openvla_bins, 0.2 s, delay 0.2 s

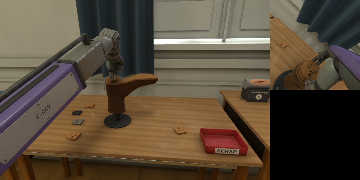R -109 -65 902, 1 92 38, 5 -38 92, 51, tips 16 14 122, 23 82 123, 6 78 124, -8 28 64, -17 31 56. Camera 513, -2 -93 -36

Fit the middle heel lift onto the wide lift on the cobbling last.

127 117 124 128 128 128 152 128 126 128 128 130 128 128 130 128 128 128 128 128 128 128
